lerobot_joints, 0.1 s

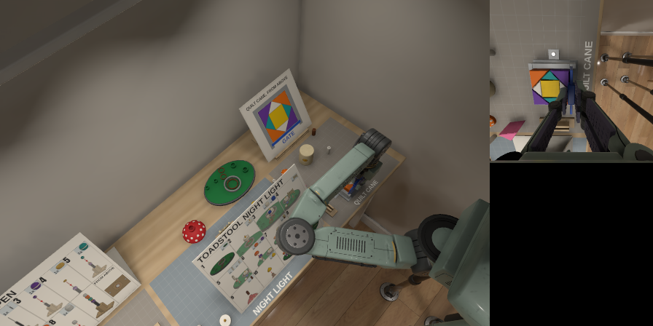R joints -39 97 75 138 74 94 -4, 495 -160 78, 0 0 -100, -99 11 0, 11. Torso joints 614. Base. Camera 392 419 1119, 40 -33 -86, -76 -63 -11
{"j1.pos": -39.3, "j2.pos": 97.4, "j3.pos": 75.3, "j4.pos": 137.8, "j5.pos": 74.3, "j6.pos": 94.2, "j7.pos": -3.6, "grip.pos": 9, "t1.pos": 614.2, "forward.pos": 0.0, "left.pos": 0.0, "turn_left.pos": 0.0}

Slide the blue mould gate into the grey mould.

{"j1.pos": -39.3, "j2.pos": 97.4, "j3.pos": 75.3, "j4.pos": 137.8, "j5.pos": 74.3, "j6.pos": 94.2, "j7.pos": -3.6, "grip.pos": 34, "t1.pos": 614.2, "forward.pos": 0.0, "left.pos": 0.2, "turn_left.pos": 0.0}
